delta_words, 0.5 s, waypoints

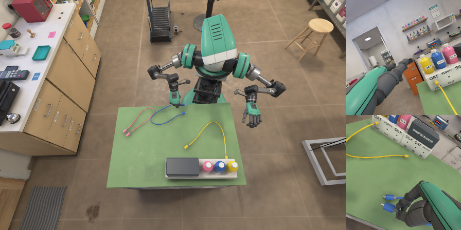R -14 1041 607, 14 99 9, -7 10 -99, 2, tips 15 34 126, 24 50 126, 7 52 126, -10 43 56, -22 42 51. L 402 950 399, -21 78 -59, -9 59 80, 0, tips 64 -96 80, 23 -80 104, 4 -84 111, -13 -79 105, -32 -69 91. Base. Camera 1120, -5 89 45, 100 6 0

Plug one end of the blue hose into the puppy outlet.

R right 18 up 23 away 7 tipaway 7 cw 19 tipright 3 close 2t501514496i498495498m499494498r500499503l500499503 L right 0t500500500i500500500m500500501l500500500 B500500500
